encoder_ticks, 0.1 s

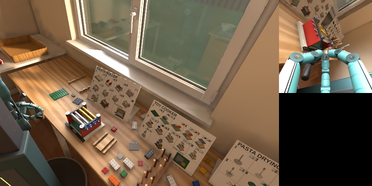R joints -43 -10 104 -65 -112 166, 245 -72 147, -30 -95 -11, -84 20 50, 15, tips 0 -16 151, 13 8 152, -13 8 152. Torso joints 646. Base. Camera -568 -371 918, 69 -32 -64, -34 -93 10
1561,1933,3226,1306,772,3942,15,0,-16,151,13,8,152,-13,8,152,646,0,0,2048

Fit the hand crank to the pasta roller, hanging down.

1561,1932,3240,1302,768,3930,0,0,-3,145,1,-3,144,-1,-3,145,620,0,0,2048
